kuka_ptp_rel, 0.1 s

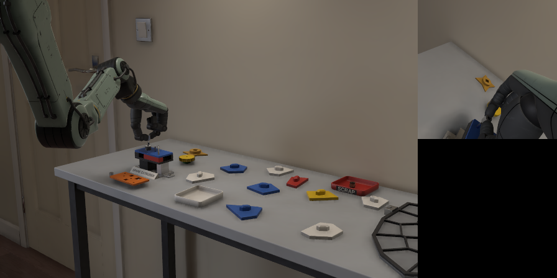R joints -33 23 86 -22 -74 32, 660 313 88, 7 0 -100, 100 1 7, 1, tips 22 41 128, 25 67 131, 8 54 76, -14 51 68. Torso joints 678. Camera -401 -961 499, 70 68 -24, 69 -72 -1

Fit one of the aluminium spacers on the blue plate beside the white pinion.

GRIP(0.0)
